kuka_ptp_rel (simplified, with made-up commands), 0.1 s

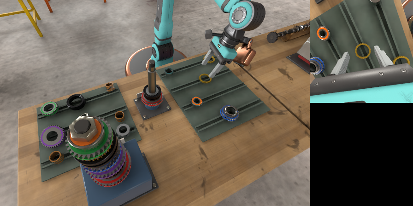R joints -5 -4 107 -18 81 -74, 604 -24 74, -4 -31 -95, -99 13 0, 68. Camera 1014 -424 559, -54 21 -82, 34 94 1

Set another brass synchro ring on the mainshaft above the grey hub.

PTP_REL {A1 -0.11, A2 0.14, A3 0.39, A4 -0.33, A5 -0.28, A6 0.28}
